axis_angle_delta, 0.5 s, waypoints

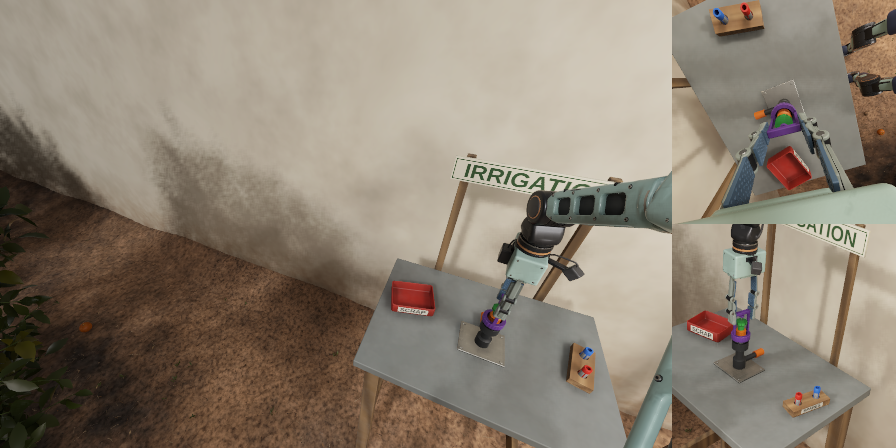R 588 -1 962, 0 -1 -100, -100 8 0, 50. Base. Camera -2 172 1555, 72 34 -61, 43 -90 0

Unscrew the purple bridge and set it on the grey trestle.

position: 0.0 0.1 0.3; rotation: 0.00 0.01 1.00 66.3; gripper: 3.8
base: 0.0 0.0 0.0
